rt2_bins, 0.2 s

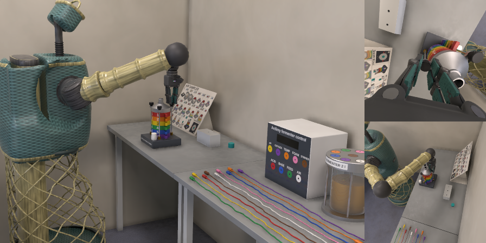R 670 -65 252, 0 0 -100, -100 0 0, 22. Base. Camera -618 -2487 780, 48 85 -23, 87 -49 2

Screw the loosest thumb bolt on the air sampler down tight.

0 128 128 128 128 128 127 227 128 128 128
